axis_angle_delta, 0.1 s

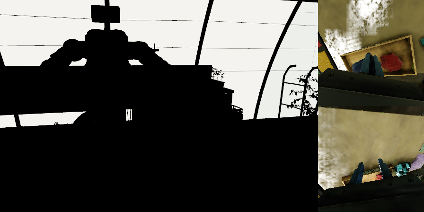R 636 -235 1013, 18 31 -93, -24 93 27, 42. L 886 -92 991, -14 -27 -95, 50 81 -30, 10. Base. Camera 1862 -8 1282, -95 22 -23, 22 98 1

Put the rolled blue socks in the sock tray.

right position: 0.2 -0.8 -0.2; rotation: -0.50 0.18 0.85 8.9; gripper: 4.6
left position: 1.7 -2.0 -1.3; rotation: -0.44 0.12 0.89 9.0; gripper: 0.9
base: 0.0 0.0 0.0
